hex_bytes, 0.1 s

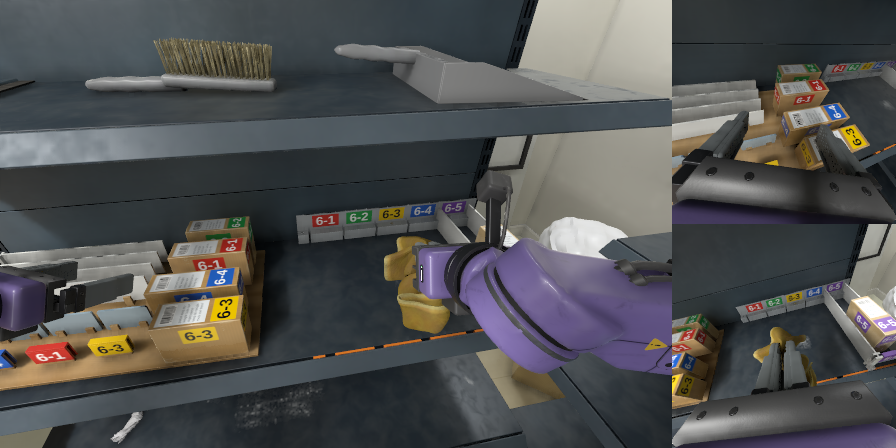R 130 276 330, -8 50 86, 100 0 9, 9. L -356 321 326, 22 52 83, 97 0 -26, 94. Base. Head 0 34. Camera 1398, 0 57 82, 100 0 0

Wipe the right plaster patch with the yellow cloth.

7FF81A83C8037E1801F24800800800800800800000800800800800800
